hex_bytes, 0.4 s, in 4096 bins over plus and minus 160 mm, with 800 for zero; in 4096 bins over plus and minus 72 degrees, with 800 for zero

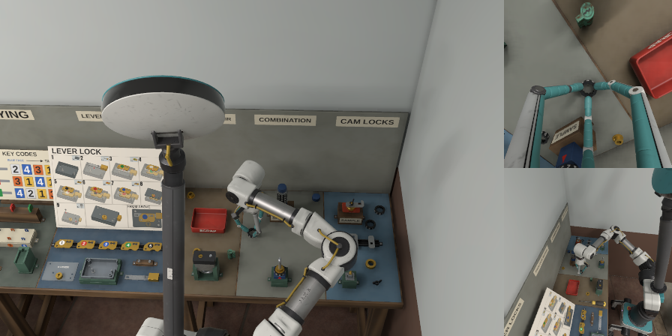R -49 1649 1186, 0 100 0, -36 0 93, 24, tips 0 -17 199, 17 11 199, -16 9 199. Base. Camera 1668, -2 74 67, 100 3 0

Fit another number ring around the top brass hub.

7D054B4F07FE8065AEF278007DD80C82081A80E7E280E80C800800800
